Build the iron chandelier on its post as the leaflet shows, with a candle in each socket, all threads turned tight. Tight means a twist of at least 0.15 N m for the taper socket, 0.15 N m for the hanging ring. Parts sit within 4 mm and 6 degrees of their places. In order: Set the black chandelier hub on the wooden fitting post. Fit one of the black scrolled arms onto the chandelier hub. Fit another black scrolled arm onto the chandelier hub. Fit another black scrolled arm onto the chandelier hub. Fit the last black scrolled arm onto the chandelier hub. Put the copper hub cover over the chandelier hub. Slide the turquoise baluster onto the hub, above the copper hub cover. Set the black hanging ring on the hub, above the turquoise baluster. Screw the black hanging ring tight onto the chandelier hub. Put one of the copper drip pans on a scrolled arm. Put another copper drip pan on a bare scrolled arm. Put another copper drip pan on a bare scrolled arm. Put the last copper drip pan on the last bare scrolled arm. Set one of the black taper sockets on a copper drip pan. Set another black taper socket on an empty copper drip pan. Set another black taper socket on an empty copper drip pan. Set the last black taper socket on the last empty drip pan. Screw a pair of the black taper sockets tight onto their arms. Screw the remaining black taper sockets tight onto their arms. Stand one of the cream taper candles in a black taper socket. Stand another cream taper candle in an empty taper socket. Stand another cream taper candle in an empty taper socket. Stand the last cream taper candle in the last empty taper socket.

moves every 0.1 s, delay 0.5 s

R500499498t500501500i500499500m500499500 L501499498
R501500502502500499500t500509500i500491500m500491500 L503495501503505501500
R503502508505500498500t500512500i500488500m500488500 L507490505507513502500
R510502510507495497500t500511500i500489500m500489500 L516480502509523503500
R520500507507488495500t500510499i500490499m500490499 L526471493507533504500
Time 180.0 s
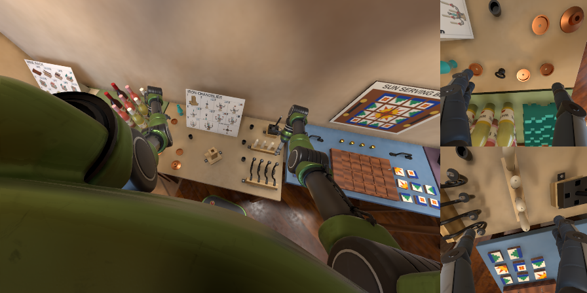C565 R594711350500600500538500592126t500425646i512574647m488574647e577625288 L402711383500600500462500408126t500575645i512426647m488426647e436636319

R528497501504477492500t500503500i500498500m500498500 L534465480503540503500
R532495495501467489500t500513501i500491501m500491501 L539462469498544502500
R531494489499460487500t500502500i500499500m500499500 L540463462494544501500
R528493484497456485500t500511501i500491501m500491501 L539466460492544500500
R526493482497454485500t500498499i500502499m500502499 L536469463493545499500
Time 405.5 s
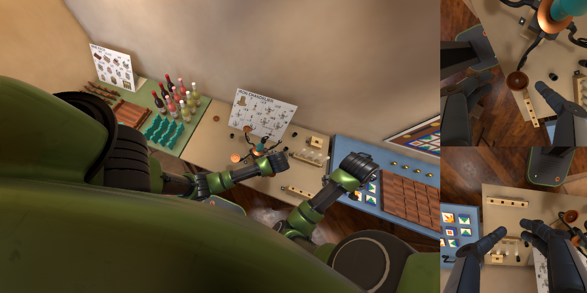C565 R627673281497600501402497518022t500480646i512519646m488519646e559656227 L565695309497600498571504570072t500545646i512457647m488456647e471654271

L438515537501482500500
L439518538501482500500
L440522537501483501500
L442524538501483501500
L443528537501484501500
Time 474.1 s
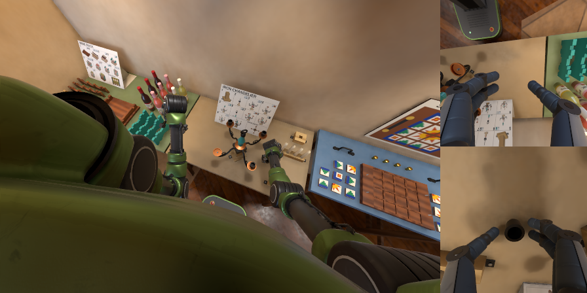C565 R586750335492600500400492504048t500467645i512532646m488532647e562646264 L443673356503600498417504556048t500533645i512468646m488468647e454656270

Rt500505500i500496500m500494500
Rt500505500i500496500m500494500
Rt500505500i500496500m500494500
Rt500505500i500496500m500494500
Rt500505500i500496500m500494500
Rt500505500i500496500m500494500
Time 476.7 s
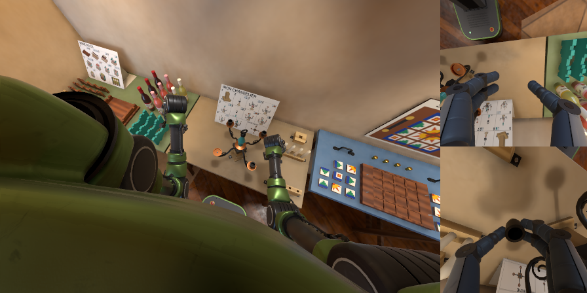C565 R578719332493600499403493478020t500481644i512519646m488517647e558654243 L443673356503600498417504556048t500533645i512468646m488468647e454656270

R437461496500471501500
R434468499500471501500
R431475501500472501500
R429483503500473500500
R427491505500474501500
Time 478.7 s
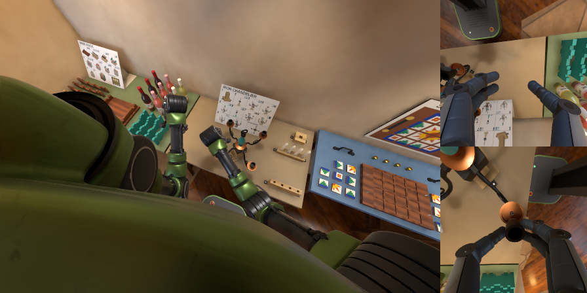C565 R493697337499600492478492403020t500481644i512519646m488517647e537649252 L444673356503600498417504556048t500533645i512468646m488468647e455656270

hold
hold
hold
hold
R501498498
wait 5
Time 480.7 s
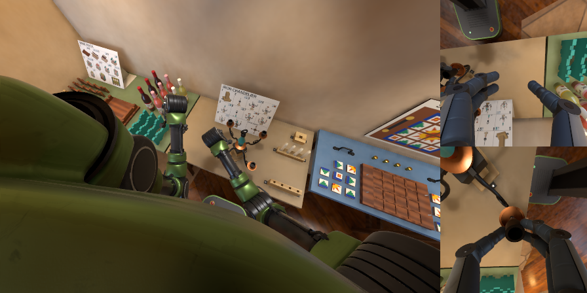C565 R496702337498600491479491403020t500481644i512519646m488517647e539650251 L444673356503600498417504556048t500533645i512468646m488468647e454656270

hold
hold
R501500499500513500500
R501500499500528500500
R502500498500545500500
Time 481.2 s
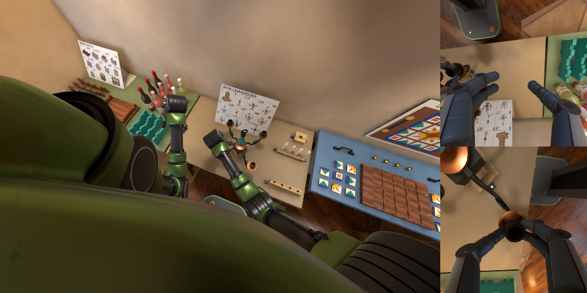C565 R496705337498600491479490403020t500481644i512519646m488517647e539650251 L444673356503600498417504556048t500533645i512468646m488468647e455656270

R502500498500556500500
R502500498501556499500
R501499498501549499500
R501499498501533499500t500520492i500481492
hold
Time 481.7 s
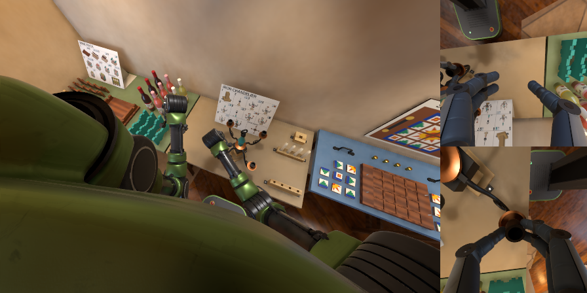C565 R496705337496599491455490411020t500481644i512519646m488517647e537649253 L444673356503600498417504556048t500533645i512468646m488468647e454656270

hold
hold
hold
hold
Rt500510497i500490497m500490497
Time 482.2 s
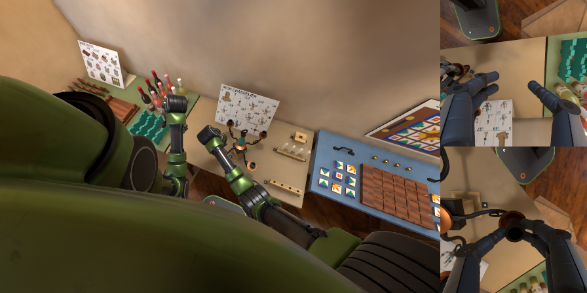C565 R496705336492600496413491452020t500481644i512519646m488517647e533646258 L444673356503600498417504556048t500533645i512468646m488468647e455656270

Rt500501500i500499500m500499500
Rt500499500i500501500m500501500
Rt500498500i500503500m500503500
Rt500497500i500504500m500504500
Rt500492500i500508500m500510500
Rt500488500i500511500m500513499
Rt500491500i500508500m500510499
hold
Rm500502500
R500494499 L508500501500502500500
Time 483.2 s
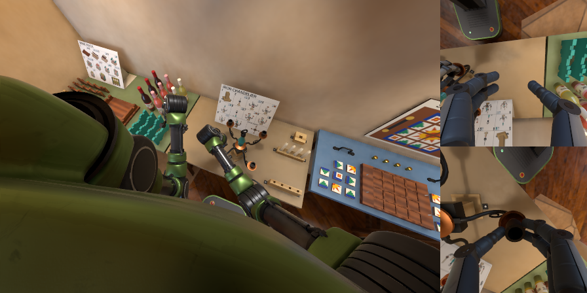C565 R496705336492600496412491454027t500477645i512523646m488521647e533646258 L444673356503600498417504556048t500533645i512468646m488468647e454656270

R500483499 L520502506499506500500
R505471496499499501500 L536505512498510500500
R515463491499497501500 L551507516498512499500
R530464486498495502500 L557508517503505494500
R547471483498493503500 L555507514511490486500
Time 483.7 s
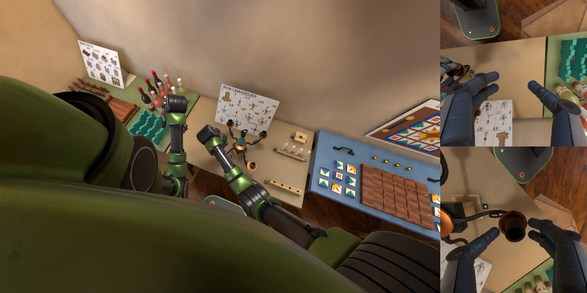C565 R496705336492600496412491454047t500467645i512532646m488532646e533646258 L444673356503600498417504556048t500533645i512468646m488468647e454656270

R560481484498492504500 L547506509517476478500
R567490488498490504500 L538505505520468473500
R570495495497490503500 L532505502519464471500
R571499503497490503500 L527506500517462471500
R571501511497490503500 L525507500514461471500
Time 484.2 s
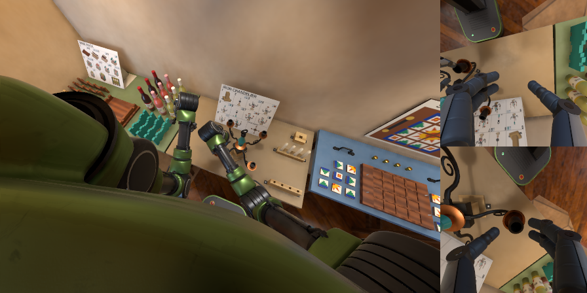C565 R502694334491599494414489451048t500467645i512532646m488532646e538649254 L460676362506600498424506564048t500533645i512468646m488468647e457655274

R570503517498490503500 L524508499512460471500
R569503523498490503500 L525509498510460470500
R567503527498490503500 L526509497509460470500
R565503531498491503500 L528509498507460469500
R562504534498492502500 L530508500506460469500
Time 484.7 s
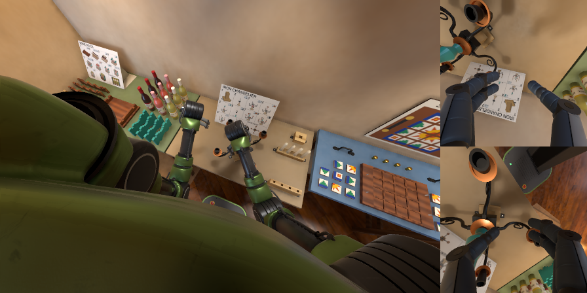C565 R529690332486598489422482440048t500467645i512532646m488532646e549652248 L476678366534588532407526528048t500533645i512468646m488468647e454656263

R560505538498492502500 L532507503504460469500
R558505541498492502500 L533505506503460469500
R555506545498493502500 L533502509502460469500
R552507546499494501500 L533499512501460469500
R545507544499495501500 L531496514499460469500
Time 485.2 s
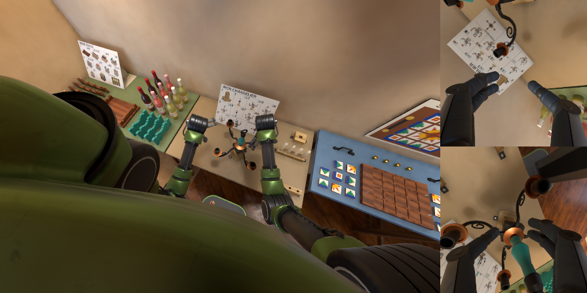C565 R556692343483597483432476431048t500467645i512532646m488532646e556650257 L487681366539565565423562484048t500533645i512468646m488468647e450655253

R536506538 L529494516498460469500
R525504528 L526492517497460469500
R513502516 L523492518496460470500
L520492518495460470500
L517493518493459471500
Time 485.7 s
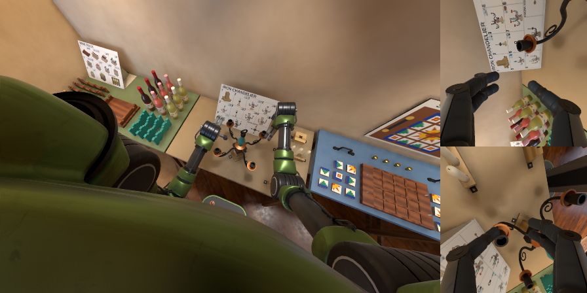C565 R579695360482596477440471425048t500467645i512532646m488532646e565638276 L500682370520549585475586456048t500533645i512468646m488468647e450656258

L515494518492459471500
L514495519490459472500
R500499499500499500500 L513497518489459472500
L512498517488459473500
L511500516486459474500
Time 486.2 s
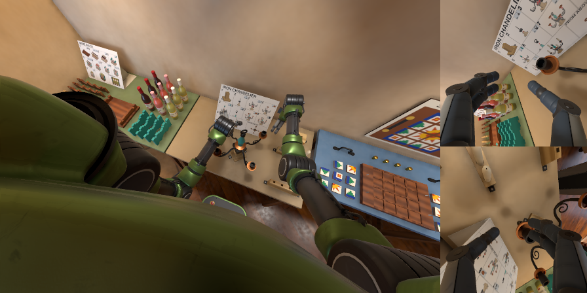C565 R587696369482595476442470424048t500467645i512532646m488532646e569631284 L509680378491550586538581456048t500533645i512468646m488468647e458656271

L511501514485459475500
R499499498 L511503513484459476500
L512504512483459477500
L513506511481459477500
L515507510479459479500
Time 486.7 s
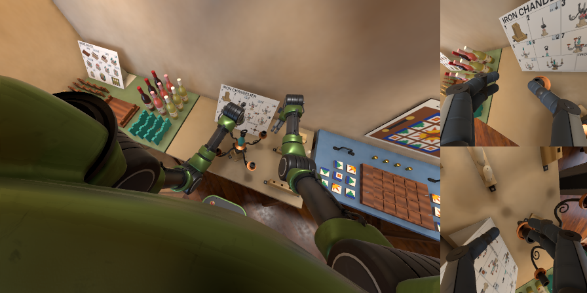C565 R587696369482596476443470424048t500467645i512532646m488532646e569631284 L514679385469570564584552484048t500533645i512468646m488468647e468652285

L521510508478463482500
L529512506478470488500
L534514502479480495500
L534514499482491501500
L527511497487498503500
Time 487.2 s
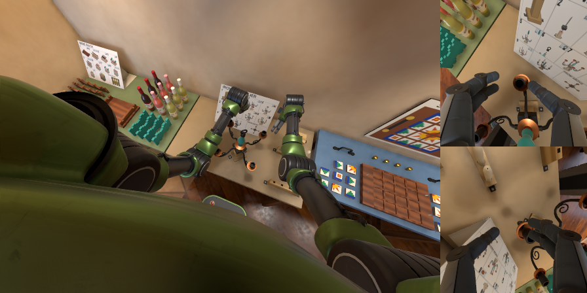C565 R587696369482596476443470424048t500467645i512532646m488532646e569632284 L519682390470592525593523529048t500533645i512468646m488468647e476646301

L516506496
L507501497
hold
hold
hold
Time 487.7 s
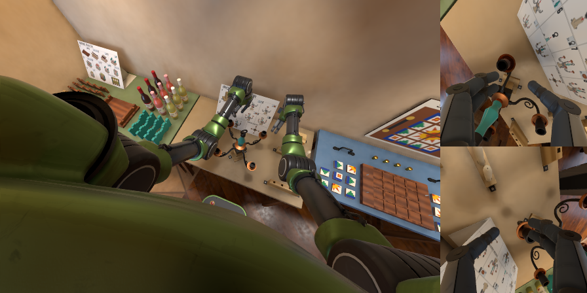C565 R587696369482596476443470424048t500467645i512532646m488532646e569632284 L531688391477597488582526552048t500533645i512468646m488468647e485634315

hold
hold
hold
R499499500
hold
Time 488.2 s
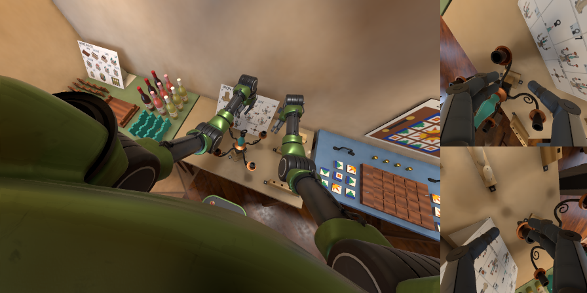C565 R587696369482596476443470424048t500467645i512532646m488532646e569632284 L534689391476596484581529550048t500533645i512468646m488468647e487632317

hold
hold
L499499499500500501500
hold
hold
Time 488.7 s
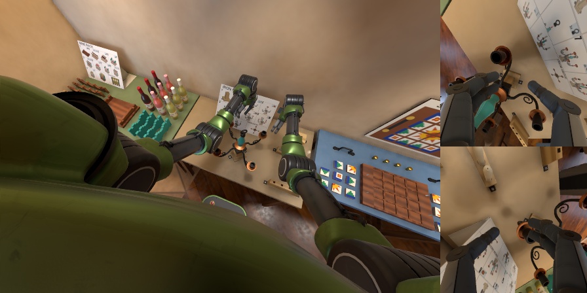C565 R587696369482596476443470424048t500467645i512532646m488532646e568631284 L534689391476596484581529550048t500533645i512468646m488468647e487632317

B494501500
B483504500
B470507500
B459509500
L495496493501500499500 B450511500
B443513500
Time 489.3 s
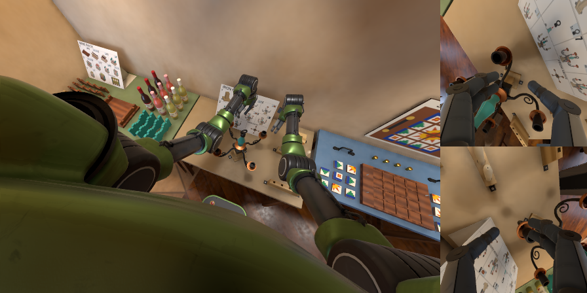C565 R587696369482596476443470424048t500467645i512532646m488532646e568631283 L534689391475595484581530550048t500533645i512468646m488468647e487632316

B439514500
B438514500
B439513500
B443513500
B449512500
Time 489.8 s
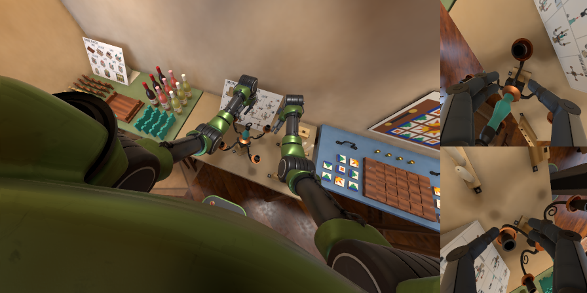C565 R586696368482596476443470424048t500467645i512532646m488532646e566632279 L533689389475596484581530550048t500533645i512468646m488468647e484633312

B457510500
B467507500
B479504500
B491502500
hold
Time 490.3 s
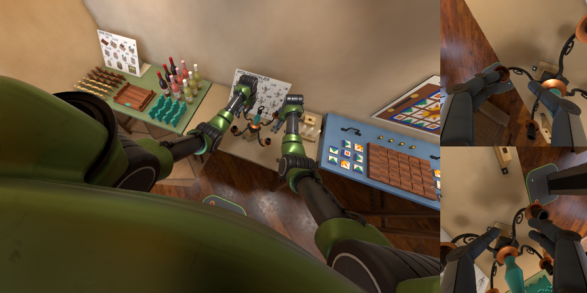C565 R587696370482596476443471424048t500467645i512532646m488532646e567631283 L534689391475596484581529550048t500533645i512468646m488468647e486632316

hold
hold
hold
hold
hold
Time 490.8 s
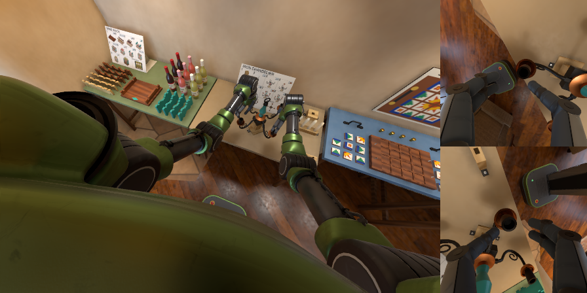C565 R587696371483596476442471424048t500467645i512532646m488532646e570631287 L535689392475596485581529550048t500533645i512468646m488468647e488632320

hold
hold
hold
hold
hold
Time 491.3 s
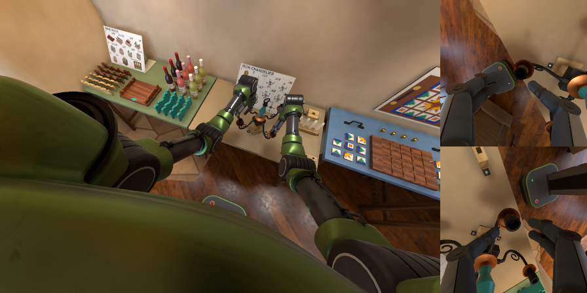C565 R587696369482596476443471424048t500467645i512532646m488532646e568632284 L534689390475596484581529550048t500533645i512468646m488468647e487632316

hold
L499506498
L500515498
L501520499
L501519499
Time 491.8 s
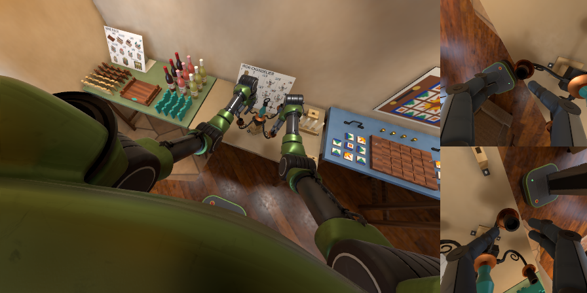C565 R587697369482595476443470424048t500467645i512532646m488532646e568631284 L534689391475596484581529550048t500533645i512468646m488468647e487632316

L500512499
hold
hold
L499500498
hold
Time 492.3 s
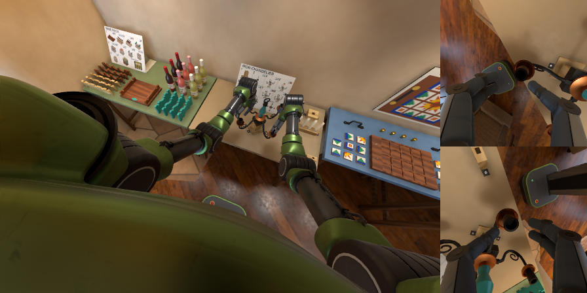C565 R587696370482596476443470424048t500467645i512532646m488532646e569631284 L534693391475596484581529550048t500533645i512468646m488468647e487632317

hold
L500499499
hold
hold
hold
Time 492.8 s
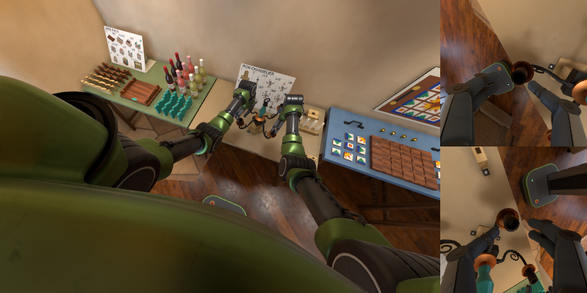C565 R587696369482596476443470424048t500467645i512532646m488532646e568631284 L534696391475596484581529550048t500533645i512468646m488468647e487632317

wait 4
R498508498t500502500i500499500m500499500 L500508499t500498500i500501500m500502500
R497517497500501500500t500507499i500495499m500495499 L500517499501500500500t500493499i500505499m500505499
R497523496t500502500i500498500m500498500 L500524499t500497500i500502500m500502500
R498522497t500508498i500493499m500493499 L500523499t500492498i500506499m500506499
R499515498t500497501i500501501m500500501 L500516499t500503501i500499501m500499501
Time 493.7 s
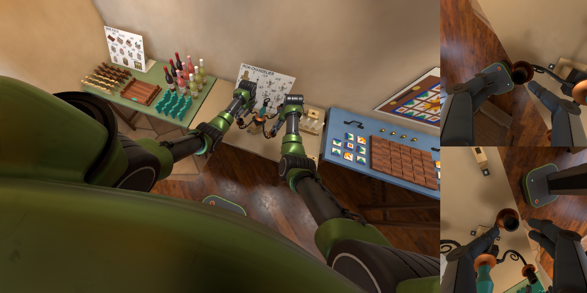C565 R587696369482596476443470424048t500467645i512532646m488532646e568631284 L534696391475596484581529550048t500533645i512468646m488468647e487632317

R499507499501500500500t500497501
hold
R499500498 Lt500502500i500499500m500499500
Rm500501500
hold
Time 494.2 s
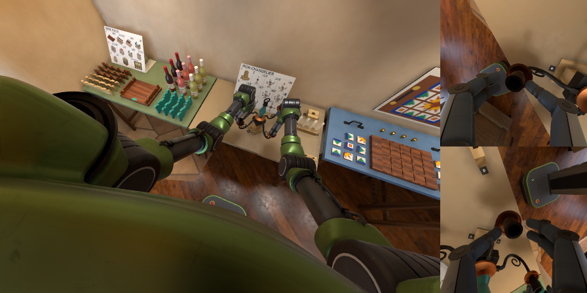C565 R586704369482595476442470424037t500474644i512527646m488527646e568631285 L534704391475596485581529550037t500526644i512472646m488472646e488631318

hold
hold
hold
hold
Rt500505500i500494500m500495500 Lt500495500i500505500m500505500
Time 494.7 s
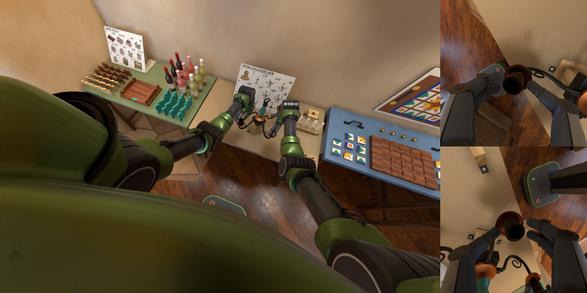C565 R586705369482596477442471424044t500469646i512530647m488530647e568631284 L535705391475596485581529550044t500531645i512470647m488470647e488631318

hold
Rt500505500m500495500 Lt500495500i500505500m500505500
Rt500505500i500494500m500495500 Lt500495500i500505500m500505500
Rt500505500i500494500m500495500 Lt500495500i500505500m500505500
Rt500505500i500494500m500495500 Lt500495500i500505500m500505500
Rt500505500i500494500m500495500 Lt500495500i500505500m500505500
Rt500501500i500499500m500495500 Lt500501500i500505500m500505500
Rt500501499i500498499m500499499 Li500502500m500501500
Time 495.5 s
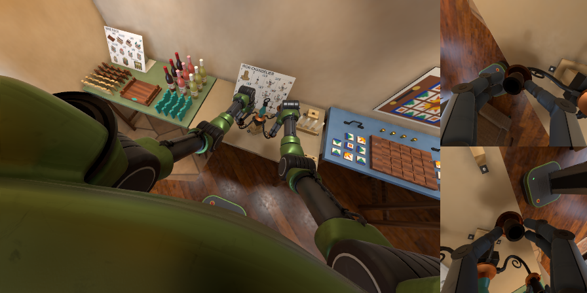C565 R586705369482596477442471424033t500475646i512524647m488525647e568631284 L535705391475596485581529550033t500526645i512475646m488475647e488631318

Rt500510497i500491497m500493498 Lt500490497i500506498m500507498
Rt500519492i500485494m500487495 Lt500480492i500512495m500513495
Lt500473488i500517493m500519492
R500498498500508500500t500518493i500486495 L499499498500508500500t500475489i500517493
R500498497500521500500t500516494 L499498497500522500500t500477490
R500498496500539500500 L499498496500539500500i500517493
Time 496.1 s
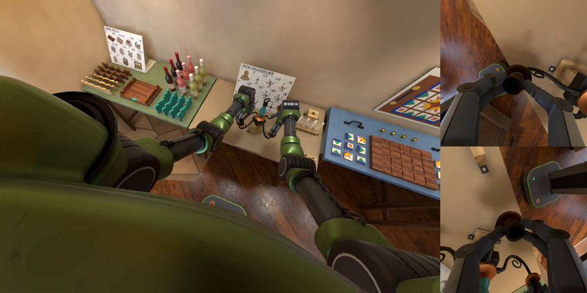C565 R586705369482596477442471424025t500477646i512520647m488520647e568631284 L534705391475596485581529550026t500524646i512481647m488480647e488631318

R501498496500556500500 L499498496500556500500
R501498495500567500500 L499498495500567500500
R501498495500572499500 L498498495500573500500
R501498495499575499500t500519493i500484494m500486495 L498498495499575500500
R500498496499575499500t500521491i500482493m500484493 L497498495499576500500
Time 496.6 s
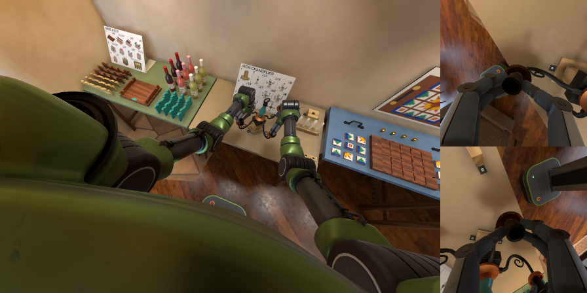C565 R586705369479596479433471432021t500480645i512519647m488518646e568631284 L534705390473596489587529539021t500520644i512482646m488482646e487631317

R500498496499576499500t500523490i500480492m500482493 L497498496499576500500
R499498497499576499500 L496498496499576500500
R498498497500576500500 L496498497499575500500
R498498498500575500500 L496498498499575500500
R498498499500575500500 L496498498499575501500
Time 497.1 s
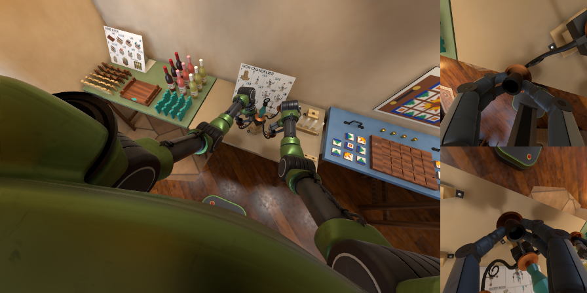C565 R586705368470595505406470516021t500480645i512519647m488518646e568632283 L534705390475595516583530452021t500520644i512482646m488482646e487631317

R498498499500575501500 L497498499499576501500
R497498500500575501500 L497498499500576501500
R497498501500576501500 L497498500500576500500
R497498501500576501500 L498498500500575500500
R498498502501576501500 L498498501500575501500
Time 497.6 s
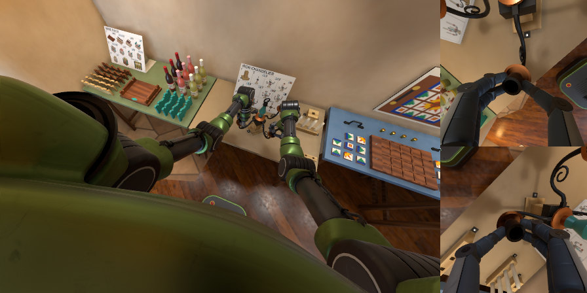C565 R586705368491596528469470590020t500481644i512518646m488518646e568631284 L534705390502595530497530405021t500520644i512482646m488482646e487631318

R498498502501576501500 L499498501500576501500
R499498502501576501500 L499498501501576501500
R499498502501576501500 L500498501501576500500
R500498502501576500500 L500498501501576500500
R500499502501576500500 L501498500501576500500
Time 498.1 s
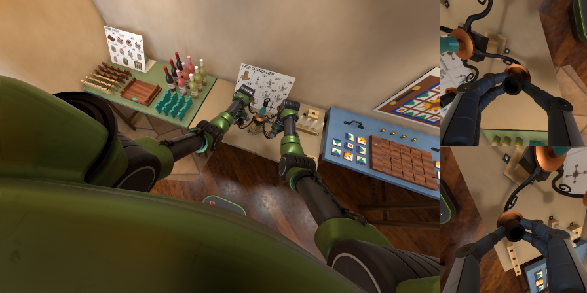C565 R586705368521596521564470571020t500481644i512518646m488518646e569631285 L534705391527595513415530457021t500520644i512482646m488482646e488630319

R501499501501576500500 L501498500501576500500
R502499501501576500500 L501498499501575500500
R502498500501576500500 L501498499501575500500
R502498500501570499500 L501498499501570500500
R502498499501561499500 L501498499501561500500
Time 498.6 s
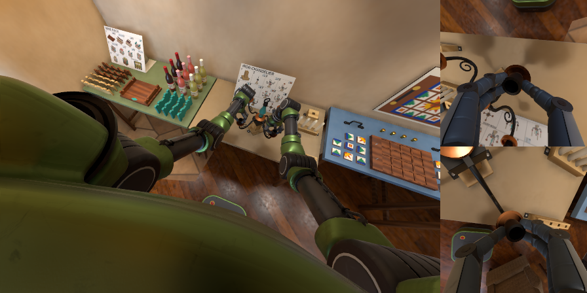C565 R586705369529595492593470478020t500480645i512518646m488518646e569630285 L534705391524595482421530554021t500520644i512482646m488482646e488630318

R502499499501545499500 L500498499500545499500
R501499498501527499500t500520492i500482493m500484494 L499498498500527499500
Rt500518493i500484494m500486495
Rt500516494i500486495m500488495
Rt500518493i500484494m500486495
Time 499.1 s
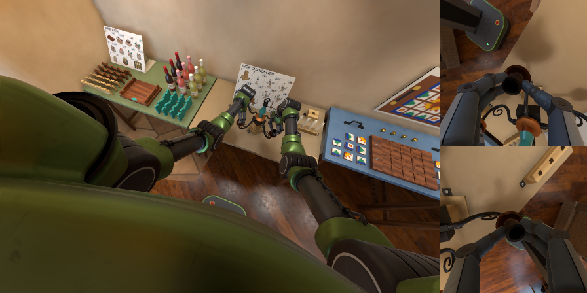C565 R586705369508595471528470409020t500480645i512518646m488518646e569630285 L534705391497596471507529595021t500520644i512482646m488482646e488630317

Rt500516494i500486495m500488495
Rt500512496i500489497m500490497 Lt500483494i500514495m500514495
Rt500504499i500496499m500497499 Lt500494499i500505499m500505499
Rt500499500i500501500m500501500 Lt500501500i500499500m500499500
R500498499t500498500i500502500m500502500 Lt500502500i500498500m500498500
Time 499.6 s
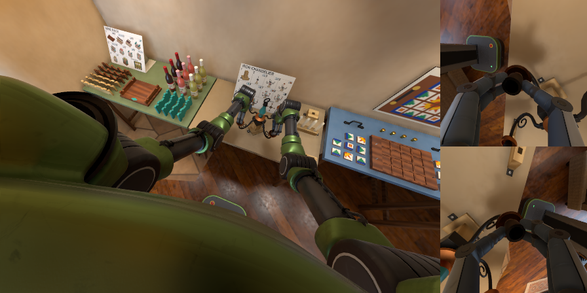C565 R587705369499596471497471404021t500480645i512518646m488518646e569630285 L534705391488596474537529588021t500520644i512482646m488482646e488631318

Rt500497500i500503500m500503500 Lt500503500i500497500m500497500
Rt500496500i500504500m500504500 Lt500503500i500496500m500496500
Rt500494500i500507500m500507500 Lt500505500i500494500m500493500
Rt500496500m500507499 Lm500495500
Ri500504500m500504500 Li500496500
Rm500501500 L500499499
R499499498500498500500i500500499 L500499499500498500500
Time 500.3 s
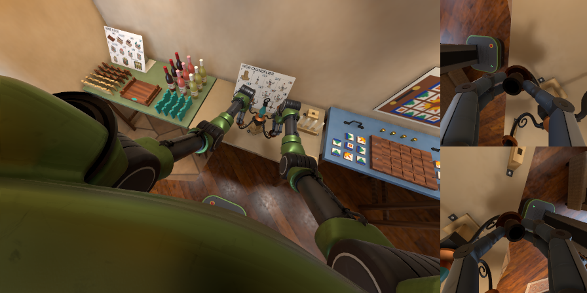C565 R587705370499596471497471404029t500476645i512522647m488522647e569630285 L534705391488596474537529588028t500524645i512479646m488478647e488631318

R499499498500486500500 L499499499500486500500
R498499498500471500500 L498499498500471500500
R497499498500454500500 L497499498500454500500
R496499497500441500500 L496499498500441500500
R496499497500433500500 L496499499500433501500
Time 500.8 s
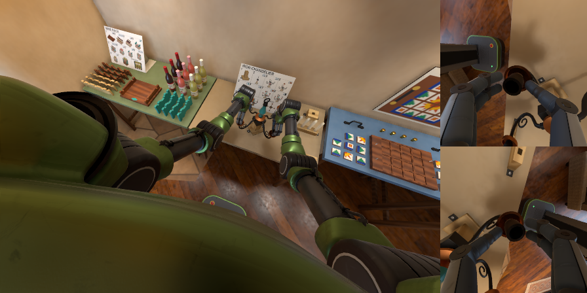C565 R587705370499596471498471404038t500472645i512527647m488527646e569630285 L534705391489596473536529589038t500528645i512473646m488473647e488630318

R497499497501429501500 L496499499501429501500
R497499497501428501500 L497499498501428501500
R498499497500427501500 L497499497501427501500t500500501
R499498497500427501500 L498499497500427501500
R499498497500428501500 L498499497500427501500
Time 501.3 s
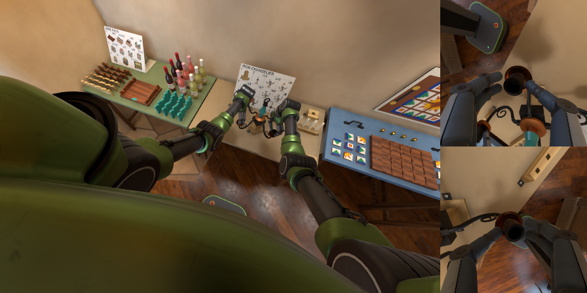C565 R587705369517595475554470422038t500472645i512527646m488527646e569630285 L534705391507595471478530593038t500528645i512473646m488473647e488630318

R500499496500428501500 L498499497500428501500
R500499496499428501500 L498499496500428501500
R500499496499428500500 L499499496500428501500
R500498497499428500500 L500498496500428500500
R501499497499428500500 L500498496500428500500
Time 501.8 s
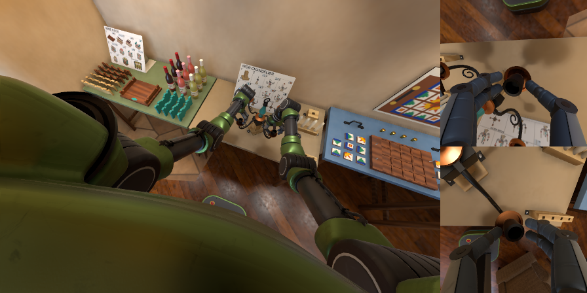C565 R587705369530595502595470506038t500472645i512527646m488527646e569631285 L534705391528595491409530528038t500528646i512473646m488473647e488630318

R501499497499427500500 L500499496499428500500
R501499497499427500500 L501499497499428500500
R502499497499427500500 L501499498499427500500
R502499498499428500500 L502499498499427500500
R502499498499428500500 L501499498499427500500
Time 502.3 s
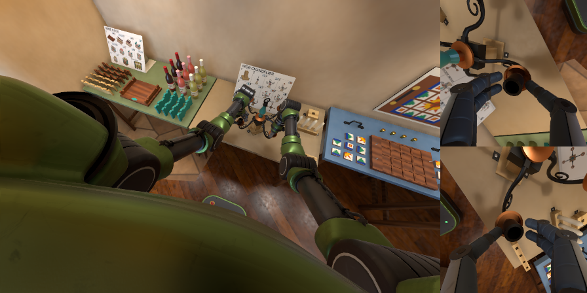C565 R587705369514595527545470584038t500472645i512527646m488527646e569631285 L534705390523595520428530437038t500528646i512473646m488473647e488631318

R501499499499428500500 L501499498499428500500
R501499499500427499500 L501499499500428500500
R501499500500427499500 L501499499500428499500
R501499500500429499500 L502499499500429499500
R501499500500437499500 L501499499500436499500
